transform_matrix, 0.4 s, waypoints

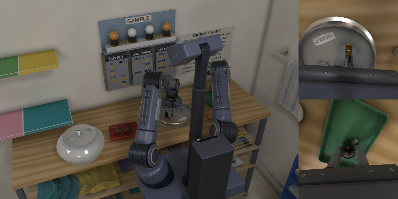R 559 -474 900, 0 0 -100, 49 -87 0, 33. L 467 -109 917, 0 1 -100, 17 99 1, 13. Base. Camera -819 460 2042, 77 -26 -58, -34 -94 -3
right matrix: 0.872 0.489 0.001 0.559 0.489 -0.872 -0.001 -0.474 0.001 0.001 -1.000 0.900; gripper: 0.033
left matrix: -0.986 0.170 0.002 0.467 0.170 0.985 0.006 -0.109 -0.001 0.006 -1.000 0.917; gripper: 0.013
base: 0.000 0.000 0.000

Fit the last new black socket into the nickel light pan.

right matrix: 0.872 0.489 0.003 0.559 0.489 -0.872 -0.002 -0.474 0.001 0.003 -1.000 0.901; gripper: 0.028
left matrix: -0.986 0.167 0.002 0.466 0.167 0.986 0.005 -0.109 -0.001 0.005 -1.000 0.905; gripper: 0.000
base: 0.001 0.000 0.000
